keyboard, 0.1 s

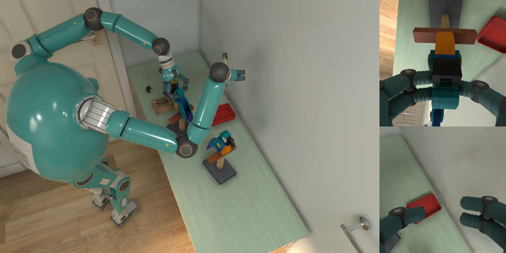R 161 880 914, 27 72 64, 96 -23 -15, 41, tips 0 -29 129, 12 29 130, -12 29 131. L -53 978 898, 29 90 -32, 75 0 67, 20, tips 0 21 129, 12 -16 130, -12 -16 130. Base. Camera 1249, -1 80 60, 100 1 0

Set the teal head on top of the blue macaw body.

L> x15
